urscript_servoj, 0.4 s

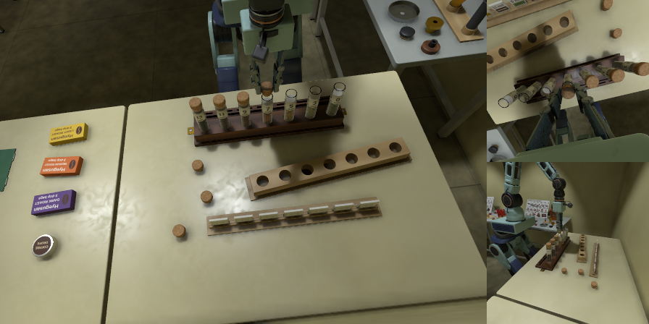R joints 2 12 -1 124 1 43 -3, 405 -16 201, 0 0 -100, 0 -100 0, 31. Torso joints 343. Base. Camera 868 -79 728, -44 -3 -90, 10 99 -8
servoj([0.0283, 0.2138, -0.0198, 2.1715, 0.0106, 0.7556, -0.0558])
rq_move(199)
set_torso([0.343])
set_base([0.000, 0.000, 0.0000])

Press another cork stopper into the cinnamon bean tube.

servoj([0.0286, 0.2449, -0.0193, 2.1850, 0.0115, 0.7117, -0.0571])
rq_move(255)
